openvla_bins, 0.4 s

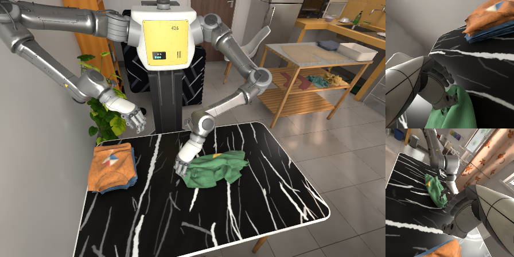R -237 -8 765, 13 77 62, 93 13 -35, 29, tips 15 28 134, 25 74 135, 6 74 135, -11 75 132. L -38 174 808, -4 74 67, 59 -52 61, 30, tips 15 -28 134, 25 -74 135, 6 -74 135, -11 -74 131. Base. Camera 1461, 4 -74 -67

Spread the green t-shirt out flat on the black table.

128 128 128 128 128 128 72 128 128 128 128 128 128 128 128 128 128 128 128 128 111 108 128 128 128 74 128 128 128 128 128 128 128 128 128 128 128 128 128 128 128
